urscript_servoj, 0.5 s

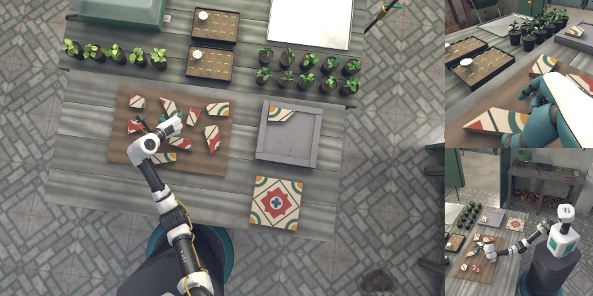R joints 48 1 62 -44 -80 113, 674 -370 887, 58 -15 -80, -23 -97 1, 40, tips 15 9 125, 15 84 125, 6 44 74, -10 40 66, -21 39 60. Torso joints 278. Base. Camera 340 -428 2042, 9 -5 -99, -48 -87 0
servoj([0.8400, 0.0206, 1.0782, -0.7760, -1.4037, 1.9678])
rq_move(149)
set_thumb([0.015, 0.009, 0.125])
set_index([0.015, 0.084, 0.125])
set_middle([0.006, 0.044, 0.074])
set_ring([-0.010, 0.040, 0.066])
set_little([-0.021, 0.039, 0.060])
set_torso([0.278])
set_base([0.000, 0.000, 0.0000])

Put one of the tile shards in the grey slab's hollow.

servoj([0.9064, 0.0309, 0.8198, -0.8014, -1.2632, 2.1036])
set_middle([0.006, 0.044, 0.075])
set_ring([-0.010, 0.040, 0.065])
set_little([-0.021, 0.039, 0.059])
set_base([0.000, 0.000, 0.0004])
